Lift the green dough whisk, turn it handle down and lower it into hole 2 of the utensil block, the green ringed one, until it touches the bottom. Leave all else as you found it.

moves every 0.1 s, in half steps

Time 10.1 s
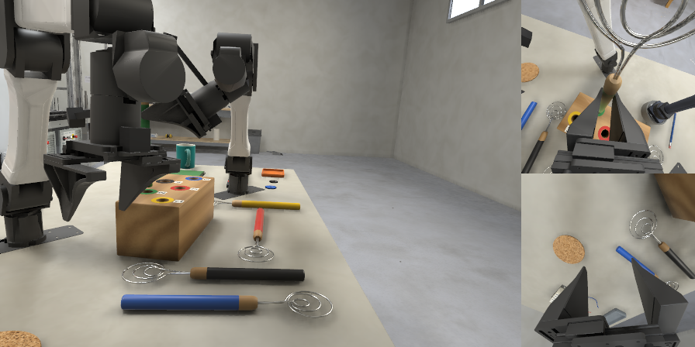C512 R448540365504600499564499577075 L446510425419558487482497598019

L503470505486502512500
hold
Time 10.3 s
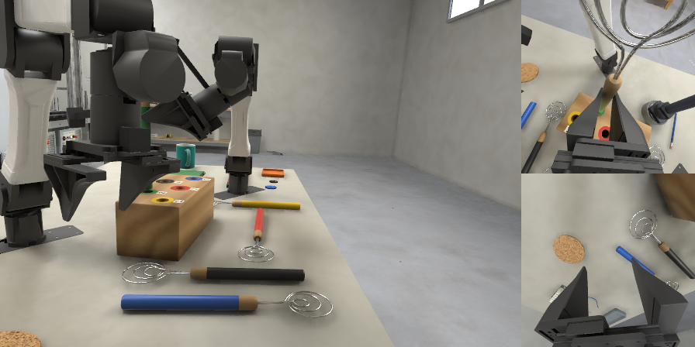C512 R448540365504600499564499577075 L446511424419556487482497598019

hold
L503486496492500506500
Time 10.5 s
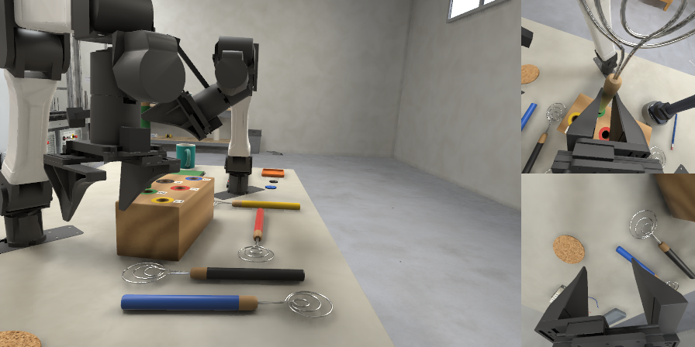C512 R448540365504600499564499577075 L446511424418555486482498598019

L503504487496500506500
L503508485
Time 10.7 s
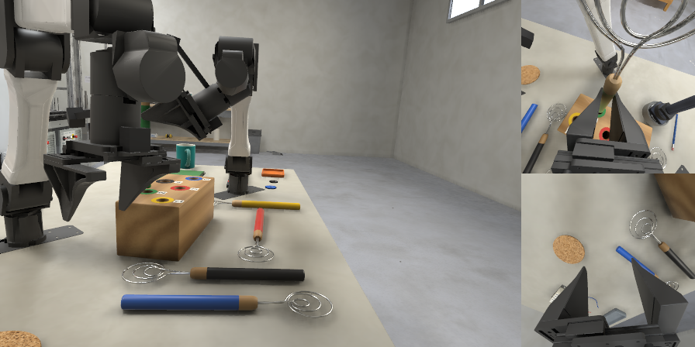C512 R448540365504600499564499577075 L446511424418555486482499598019

L503512485
L503520485503500505500
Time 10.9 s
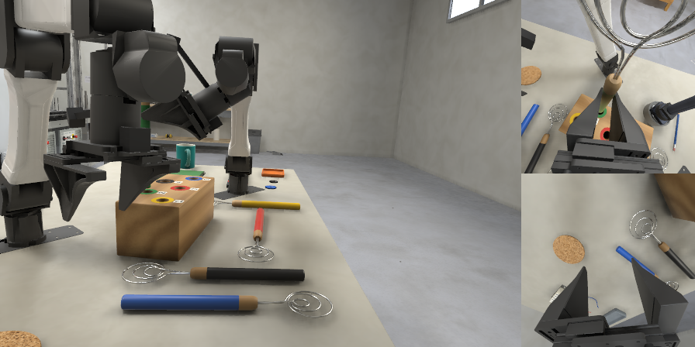C512 R448540365504600499564499577075 L446511424418555486482500598019

L502528486
L503526496499502507500
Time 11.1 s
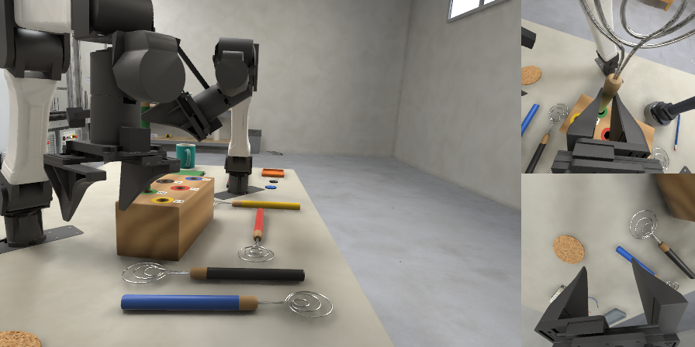C512 R448540365504600499564499577075 L446512423418555486482499598019

L504520507490502507500
hold
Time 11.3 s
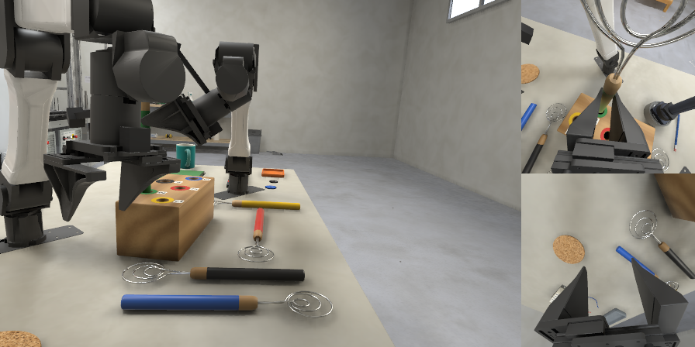C512 R448540365504600499564499577075 L447514423417554486482498598019

L499506507486502503500
hold
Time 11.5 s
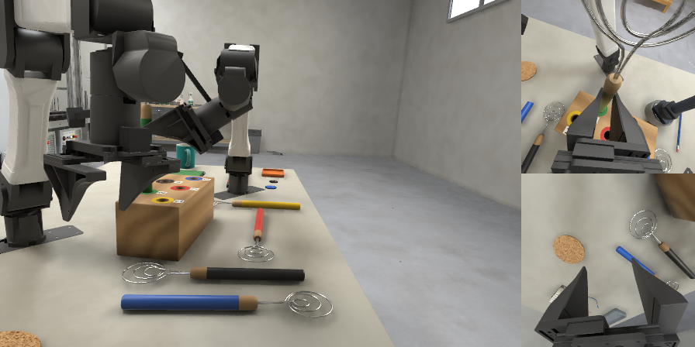C512 R448540365504600499564499577075 L447517424417554486482497598019

hold
L497492504487500497500
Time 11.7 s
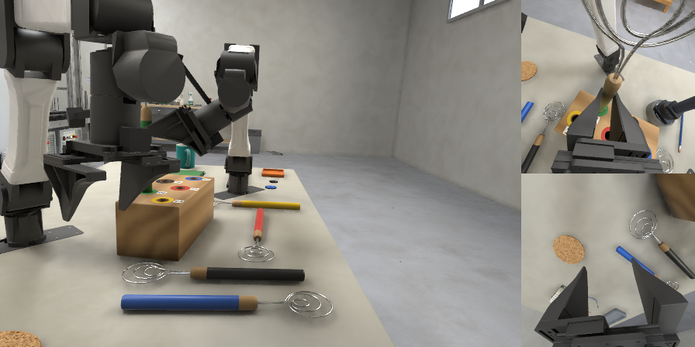C512 R448540365504600499564499577075 L447518423417554486482498598019

L497518504492500493500
L499554498498500492500
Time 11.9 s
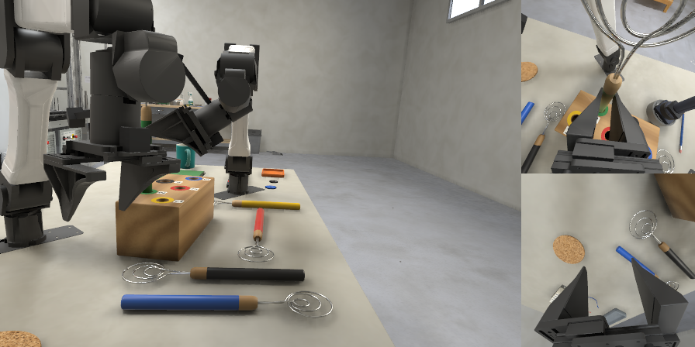C512 R448540365504600499564499577075 L447518424417554486482499598019

L500584491504498494500
L502596490
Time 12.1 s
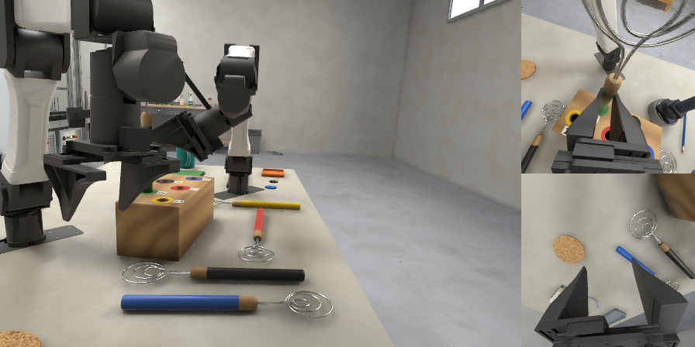C512 R448540365504600499564499577075 L446522424417554486482499598019

L502600490
L502596490504498495500
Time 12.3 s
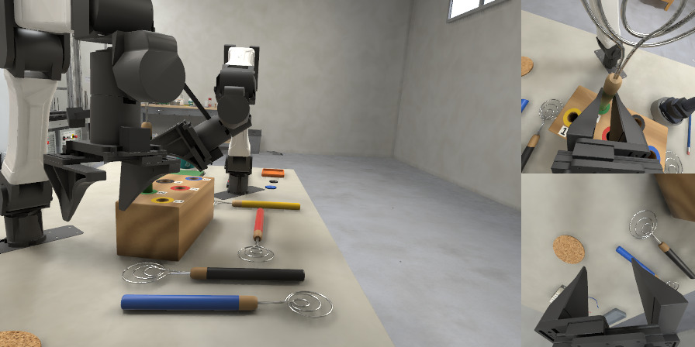C512 R448540365504600499564499577075 L446527424417554486482499598019

L500588491
L501576493
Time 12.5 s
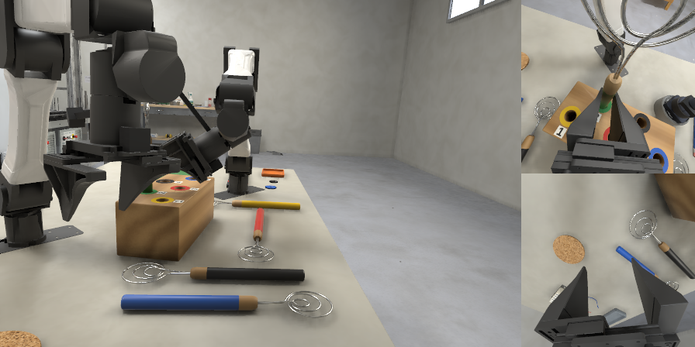C512 R448540365504600499564499577075 L446533424417554486482498598019

L500568496
L500564496
